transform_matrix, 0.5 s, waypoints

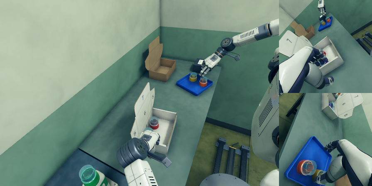R 388 -531 908, 31 -13 -94, 39 92 0, 84, tips 15 -2 124, 24 96 126, 7 97 125, -10 40 66, -22 39 59. L 455 194 948, 0 -14 -99, -11 98 -14, 48, tips 15 -15 124, 21 -78 125, 4 -78 125, -13 -78 121, -28 -81 109. Base. Camera 283 508 1564, 43 -64 -64, -87 -49 -9
right matrix: -0.866 0.393 0.310 0.388 0.370 0.919 -0.134 -0.531 -0.338 -0.001 -0.941 0.908; gripper: 0.084; thumb: 0.015 -0.002 0.124; index: 0.024 0.096 0.126; middle: 0.007 0.097 0.125; ring: -0.010 0.040 0.066; little: -0.022 0.039 0.059
left matrix: -0.994 -0.113 -0.004 0.455 -0.111 0.984 -0.141 0.194 0.020 -0.140 -0.990 0.948; gripper: 0.048; thumb: 0.015 -0.015 0.124; index: 0.021 -0.078 0.125; middle: 0.004 -0.078 0.125; ring: -0.013 -0.078 0.121; little: -0.028 -0.081 0.109
base: 0.000 0.000 0.000

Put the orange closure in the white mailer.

right matrix: -0.867 0.393 0.307 0.391 0.370 0.920 -0.133 -0.554 -0.334 -0.002 -0.942 0.897; thumb: 0.015 -0.003 0.124; middle: 0.007 0.097 0.126; ring: -0.010 0.041 0.065; little: -0.021 0.039 0.059
left matrix: -0.994 -0.112 -0.005 0.455 -0.111 0.984 -0.141 0.194 0.020 -0.139 -0.990 0.947; thumb: 0.015 -0.016 0.124; ring: -0.013 -0.078 0.122; little: -0.027 -0.081 0.110
